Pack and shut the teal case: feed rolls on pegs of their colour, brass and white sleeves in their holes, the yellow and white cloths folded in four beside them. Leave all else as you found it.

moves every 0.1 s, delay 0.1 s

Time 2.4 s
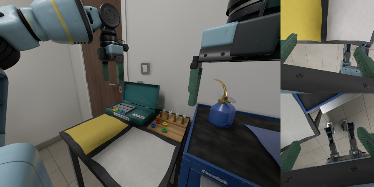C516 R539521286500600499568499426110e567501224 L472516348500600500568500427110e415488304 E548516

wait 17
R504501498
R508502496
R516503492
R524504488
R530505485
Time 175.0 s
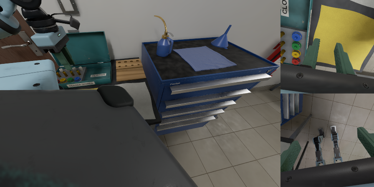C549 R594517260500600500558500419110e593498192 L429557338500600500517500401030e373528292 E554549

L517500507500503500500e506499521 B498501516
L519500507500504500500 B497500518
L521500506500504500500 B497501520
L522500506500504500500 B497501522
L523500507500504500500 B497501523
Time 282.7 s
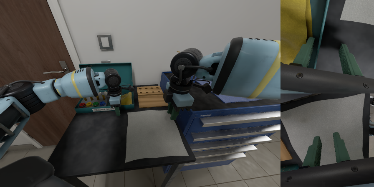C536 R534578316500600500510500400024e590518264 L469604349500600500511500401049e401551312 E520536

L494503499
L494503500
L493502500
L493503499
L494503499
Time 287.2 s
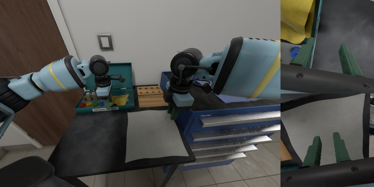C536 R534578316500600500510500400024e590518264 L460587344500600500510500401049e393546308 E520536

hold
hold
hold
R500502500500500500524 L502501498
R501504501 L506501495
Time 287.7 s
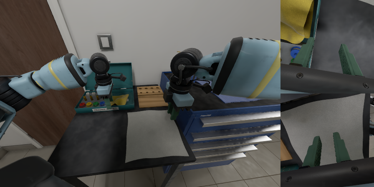C536 R534578316500600500510500400024e590518264 L461586344500600500511500401049e394545308 E520536

R502508502 L511502490
R503511504 L516503486e505498503
R504514504 L520504482e509497505
R504515505 L522503480
R504517505 L523504479
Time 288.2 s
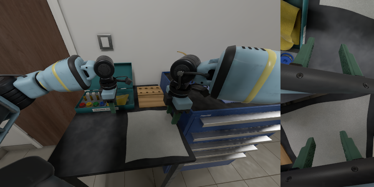C536 R535583318500600500510500401048e590521265 L469587337500600500510500401049e397545310 E520536

R504516504 L523504480
R504517504 L523505480
R504517504 L523505480
R503517503 L522508480
R503517503 L521512481
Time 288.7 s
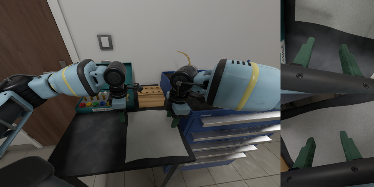C536 R537592320500600500510500401048e591526266 L482589326500600501511501401049e405546314 E520536

R503517503 L519517483e514505505
R502517503 L516520485e512506504
R502516502 L513521488
R501514501 L510520490
R501508501 L507513494
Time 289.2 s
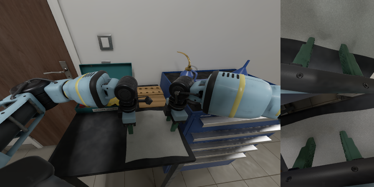C536 R539602321500600500510500401048e591531268 L491600318500600500510500401049e413550317 E520536

R501505501 L504508496
L502504498
R500501500
hold
hold
hold
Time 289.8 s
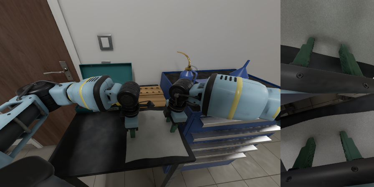C536 R539604322500600500510500401048e591533268 L492603317500600500510500401049e415552317 E520536

R500501500
R500502500 L500501500
R500503500 L500503500
R500503500 L500504500
R500504500 L500503500
R500504500 L500503500
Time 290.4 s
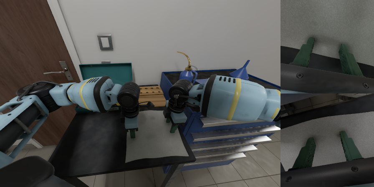C536 R539605322500600500510500401048e591533268 L492604317500600500510500401049e415553317 E520536

R500503500 L500503500
R500503500 L500503500
R500504500 L500503500
R500504500 L500504500
hold
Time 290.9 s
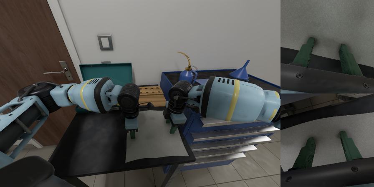C536 R539606322500600500510500400048e591534269 L492605317500600501510501401049e415553317 E520536

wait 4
R500504500500500500500 L500503500499500500500
hold
R500503500
R500503500500500500500
hold
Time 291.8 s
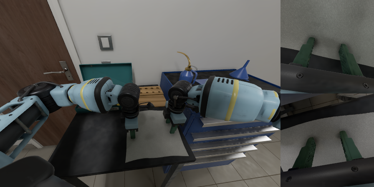C536 R539606322501600499510499400048e591534269 L492605317500600500510500401049e415553317 E520536

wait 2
R500503500500500500497 L500503500499500500497
hold
R500504500
R500504500500500500497 L500504500500500500508
R500503500
R500503500500500500497 L500503500499500500508
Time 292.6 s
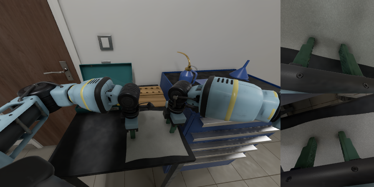C536 R539606322501600499510499400043e591534269 L492605317500600501511501401047e415553317 E520536

hold
R500504500500500500497 L500503500500500499508
hold
R500503500500500500497 L500504500499500500508
hold
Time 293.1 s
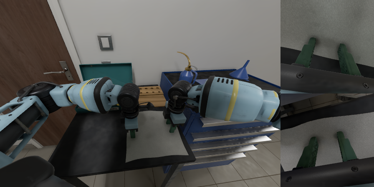C536 R539606322501600499510499400036e591534269 L492605317501600501511500401043e415553317 E520536

R500504501500500501497 L500503500500500500508
hold
R500503501500500500497 L500504500499500500508
hold
R500503500500500500497 L500503500500500500508
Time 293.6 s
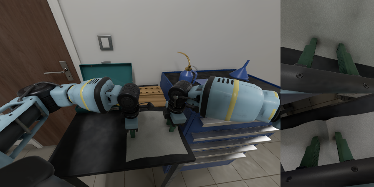C536 R539606322501600499510499400030e591534269 L492605317500600500511500401039e415553317 E520536

R500504500
R500504500500500500497 L500504500499500500508
R500503500
R500503501500500500497 L500503500500500500508
hold
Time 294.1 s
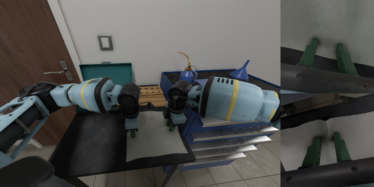C536 R539606322501600499510499400023e591534269 L492605317500600500511500401035e415553317 E520536

R500504500500500500497 L500503500499500500508
L500504500
R500503500500500500497 L500504500500500500508
hold
R500503501500500500497 L500503500499500500508
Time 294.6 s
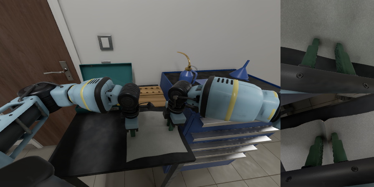C536 R539606322501600499510499400018e591534269 L492605317500600501511501401032e415553317 E520536

hold
R501503500500500500497 L500504500500500500508
hold
R501503500500500500497 L500503499499500500508
hold
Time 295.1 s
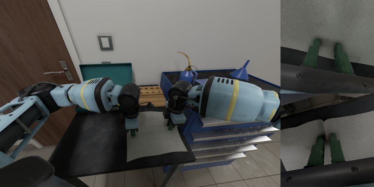C536 R539606322501600499510499400010e591534269 L492605317500600501511501401027e415553317 E520536

R500503501500500500497 L499504500500500500508
hold
R500503501500500500497 L500503500499500500508
hold
L500504500500500500508
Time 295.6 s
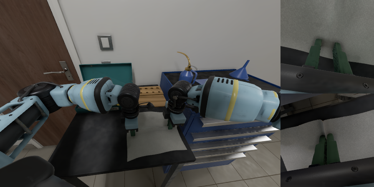C536 R539606322501600499510499400002e591534269 L492605317500600500511500401024e415553317 E520536

hold
L500503500499500500508
R501503501500500500508
L500504500500500500508
hold
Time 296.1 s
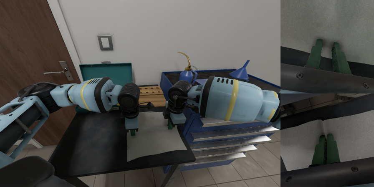C536 R539606322501600499510499400002e591534269 L492605317500600500511500401019e415553317 E520536

L500503500499500500508
hold
L499504500500500500508
hold
L500504500499500500508
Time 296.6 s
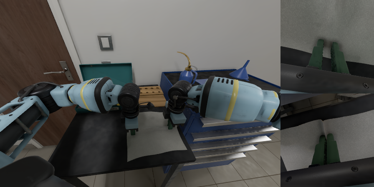C536 R539606322501600499510499400002e591534269 L492605317500600501511501401016e415554317 E520536

hold
L500503500500500500508
hold
L500501501500500500533
hold
